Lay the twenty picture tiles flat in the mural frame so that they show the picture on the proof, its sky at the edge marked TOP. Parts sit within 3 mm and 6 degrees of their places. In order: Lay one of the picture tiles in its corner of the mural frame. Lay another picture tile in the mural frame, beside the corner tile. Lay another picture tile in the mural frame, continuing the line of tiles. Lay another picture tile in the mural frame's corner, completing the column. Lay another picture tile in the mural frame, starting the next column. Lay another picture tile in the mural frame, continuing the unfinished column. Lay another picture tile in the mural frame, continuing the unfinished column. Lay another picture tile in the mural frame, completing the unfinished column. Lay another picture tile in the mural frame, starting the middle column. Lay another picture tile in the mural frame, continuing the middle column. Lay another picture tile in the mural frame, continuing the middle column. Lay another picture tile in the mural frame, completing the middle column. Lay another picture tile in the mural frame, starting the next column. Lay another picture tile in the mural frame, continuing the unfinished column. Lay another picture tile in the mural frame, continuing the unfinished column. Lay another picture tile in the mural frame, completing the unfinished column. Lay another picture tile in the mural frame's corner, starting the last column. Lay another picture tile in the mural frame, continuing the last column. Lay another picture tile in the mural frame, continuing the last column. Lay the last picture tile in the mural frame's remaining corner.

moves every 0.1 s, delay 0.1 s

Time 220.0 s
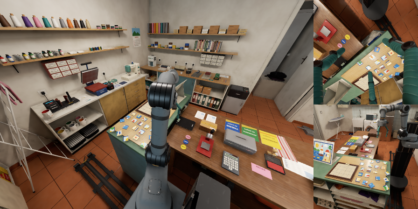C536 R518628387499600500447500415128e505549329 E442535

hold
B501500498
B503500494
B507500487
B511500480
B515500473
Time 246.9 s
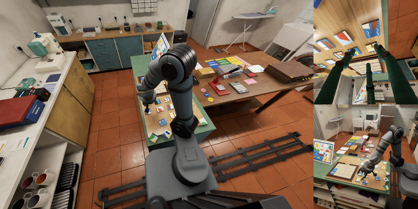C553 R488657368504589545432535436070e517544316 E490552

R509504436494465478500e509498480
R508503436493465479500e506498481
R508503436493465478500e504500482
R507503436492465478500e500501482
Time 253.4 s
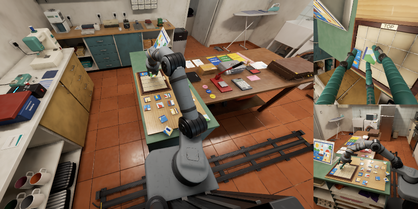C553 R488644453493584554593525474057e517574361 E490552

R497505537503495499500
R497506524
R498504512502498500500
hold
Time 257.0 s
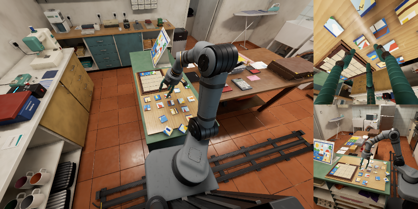C553 R517644383476596513523519404070e550544321 E490552

R520503442483518504500
R520503442483518503500
R519504443483519503500
R519504443483518502500
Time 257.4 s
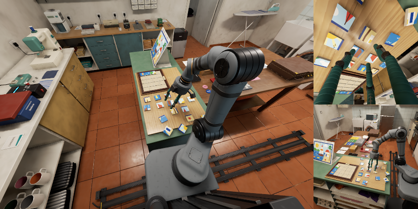C553 R526645358472596498495497400070e557542309 E490552

R520502442483518501500
R519500443483518500500e517499473
R518500446484517500500e522500476
R517503451485515500500e521500482
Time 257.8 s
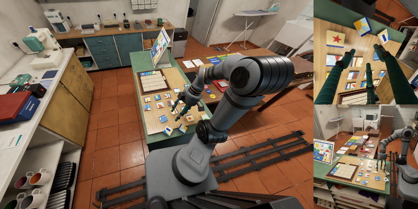C553 R535646334468594485468474409070e565541296 E490552

R514507461487512499500e515500491
R508512474491508499500e509501502
R504513486495504500500e505501507
R502507495
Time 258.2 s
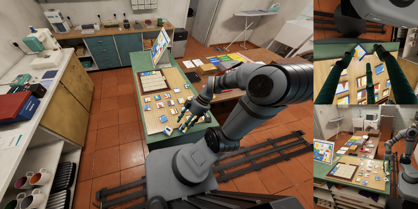C553 R540650319466591476454462420070e570541295 E490552

R501502499499500500500
hold
hold
R500505501498500500500
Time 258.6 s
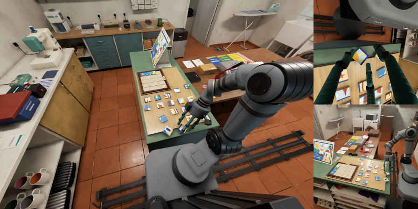C553 R540651318466591475454461421070e570541295 E490552

R500509502496500501500
R500509503
R500507502499501500484
Re502502501
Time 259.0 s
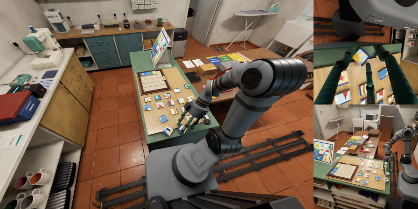C553 R540654319465589471454457422070e569543302 E490552

hold
hold
hold
hold
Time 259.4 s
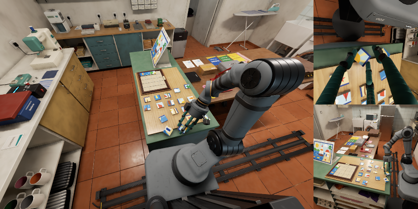C553 R540655319465589471453457423057e570543302 E490552

R500498500
R500488500500500500507
R500478502
R498479507500502499500
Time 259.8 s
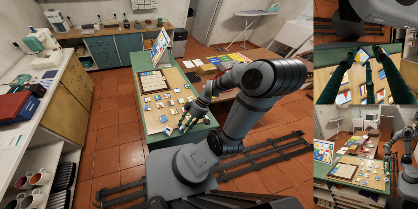C553 R540651319465589472453457423057e570542297 E490552

R494487516500507498500
R489493532500514496500e498502508
R485494547501520494500
R483495556502524494500
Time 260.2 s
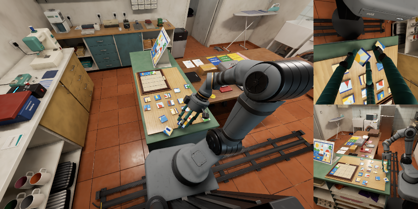C553 R537646329466591477440460430057e568542300 E490552

R481496562503527495500
R481497565503528495500
R481496565504529496500
R482497565504529498500
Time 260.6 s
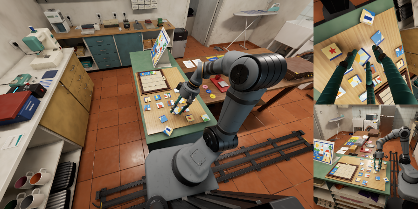C553 R529644355468594492415467459057e562544313 E490552

R483497565504529499500
R483498566504529500500
R483498566505529500500
R484498566505529502500
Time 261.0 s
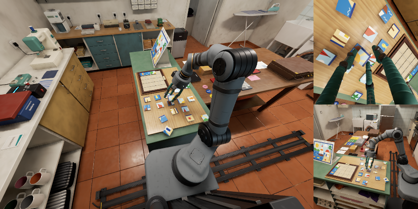C553 R521643383469595508405470497057e555547326 E490552

R484498566505528503500
R485499566505528504500
R485499565506528505500
R486499565506528507500
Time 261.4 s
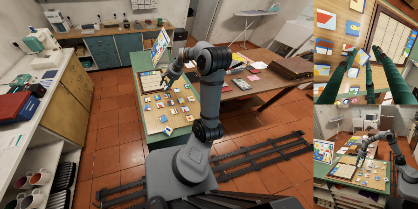C553 R514643410472593525413465534057e546553340 E490552

R487500565506528508500
R487501564506527509500
R487501564507526510500
R487501564507526511500
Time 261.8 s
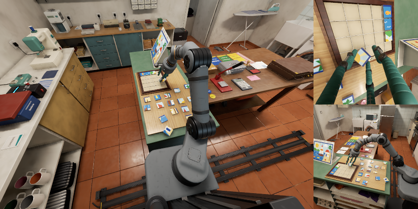C553 R507643438474588541438453563057e538562354 E490552

R488502563507526512500
R489503557506523511500
R491503548506519510500
R494505534505514508500
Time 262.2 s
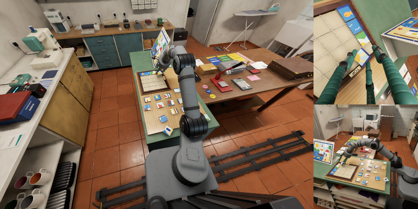C553 R502645462477581554472441576057e530575366 E490552

R497506522504509505500
R499504511
hold
hold
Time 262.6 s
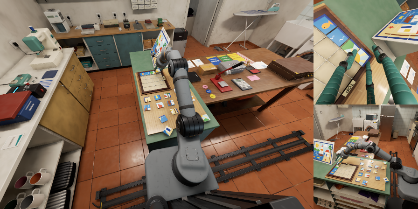C553 R500647470479577560484437576057e527580368 E490552

hold
hold
R501503501501500501500
R501505501501500502500
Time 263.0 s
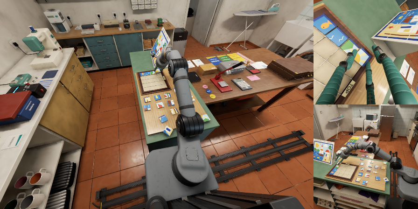C553 R500647470478577560484436575057e528579368 E490552

R502505501501500502500
R501504500501500501510
R499502500500500500507
hold
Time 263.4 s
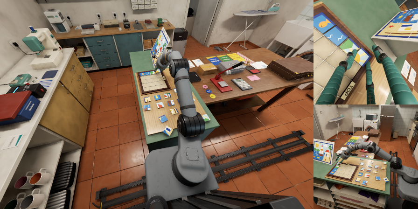C553 R501649471477575562486435574062e529580369 E490552

hold
R500499500500500500506
R500494499
R500489498
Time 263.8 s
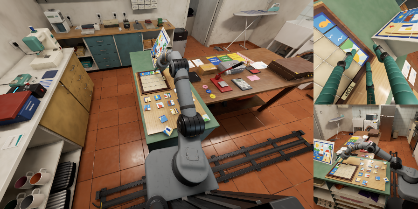C553 R501649471477576561486435575067e529579368 E490552

R503488493498501501500
R507491486495503502500
R514493473491507502500
R519495460486510503500
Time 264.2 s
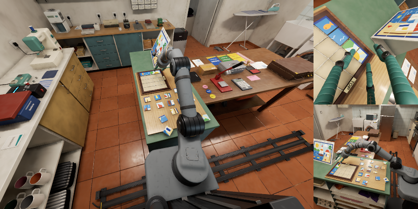C553 R503644466478578558489439578070e530573365 E490552

R522496450483513504500e511474481
R525499446482515503500
R527500445481515502500
R526501445481516502500
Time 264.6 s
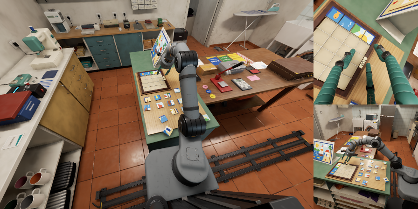C553 R513643445484589542509458591070e534562356 E490552

R526502445481516501500
R526502444481517500500
R526503444482517498500
R526504445482517497500
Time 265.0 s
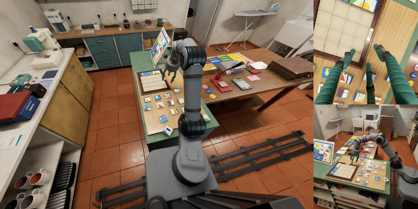C553 R524643422490597522532483593070e538555348 E490552

R525505445482517497500
R526506445482517496500
R526506444483517495500
R525507445484517494500
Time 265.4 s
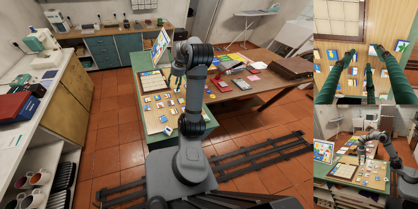C553 R536645399497600499554502584070e540551342 E490552

R523508451485516493500
R520508458487513493500e507500498
R514509470490509495500
R509509481494506497500
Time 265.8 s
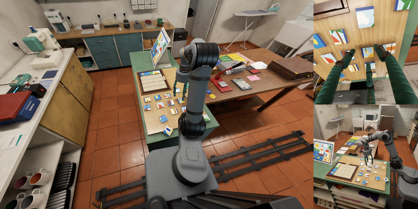C553 R545648379504598481571511569070e543550340 E490552

R504506491
hold
R500500499499500500500
hold
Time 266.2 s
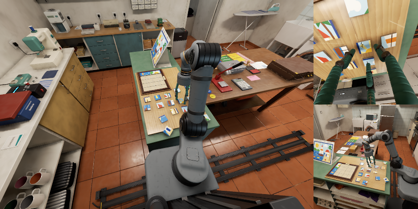C553 R547650376505597477574512566070e543550340 E490552

R500501500
hold
R500506499
R499511499
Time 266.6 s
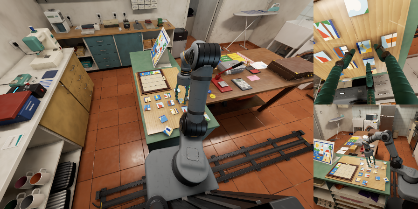C553 R547650376505597476574512566070e543550341 E490552

R499510499500501500500
R500506500500501500481
R500503500
hold
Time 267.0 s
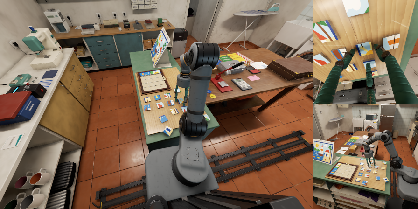C553 R547654375505597476575512566068e543551342 E490552

hold
R500500500
hold
R500499500
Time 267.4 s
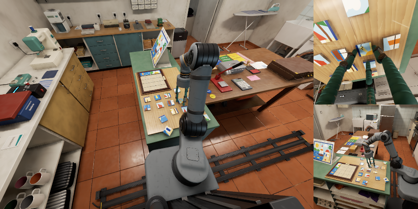C553 R546654375505597476574512566056e543551342 E490552

R500493500
R500486501500499500500
R499486504501495501500
R497489509502489503500
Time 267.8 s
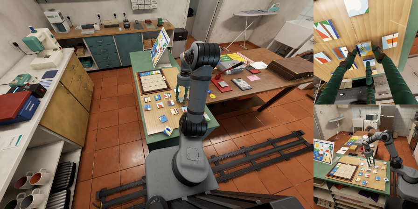C553 R546650376505597477572512568056e543550340 E490552

R494492519503480505500
R491493528505471507500
R488495534506464508500
R487497537508460508500
